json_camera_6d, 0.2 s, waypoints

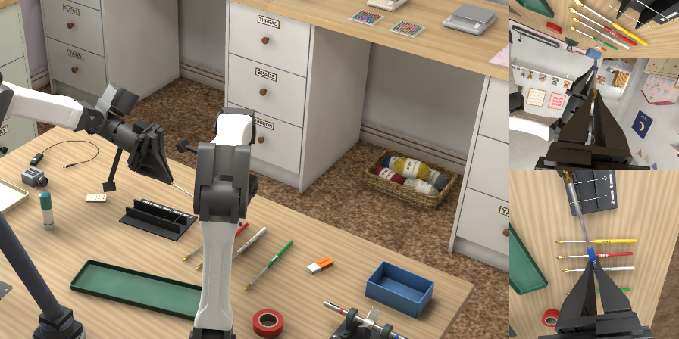R -97 75 1786, -12 75 65, 41 -56 72, 8. L -193 23 1800, 86 49 -12, 34 -39 86, 6. Camera 1978, 3 -83 -56
{"right": {"position": [-0.097, 0.075, 1.786], "rotation": [-0.906, -0.348, 0.240, 0.407, -0.563, 0.720], "gripper": 0.008}, "left": {"position": [-0.193, 0.023, 1.800], "rotation": [-0.379, 0.777, 0.502, 0.338, -0.389, 0.857], "gripper": 0.006}}

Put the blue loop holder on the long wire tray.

{"right": {"position": [-0.097, 0.075, 1.786], "rotation": [-0.906, -0.349, 0.242, 0.408, -0.562, 0.719], "gripper": 0.000}, "left": {"position": [-0.194, 0.023, 1.800], "rotation": [-0.235, 0.598, 0.766, 0.456, -0.629, 0.630], "gripper": 0.004}}
